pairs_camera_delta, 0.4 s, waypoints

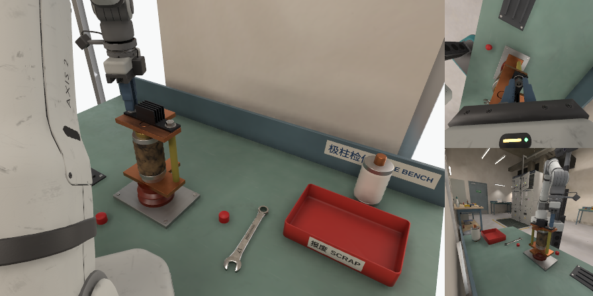R -222 -109 742, 0 83 56, 7 -56 83, 16. Base. Camera 594, 0 -83 -56

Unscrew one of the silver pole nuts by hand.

position x=+1 y=-1 z=+0 rotation rx=-0.3 ry=-43.1 rz=-29.2 grip=-16
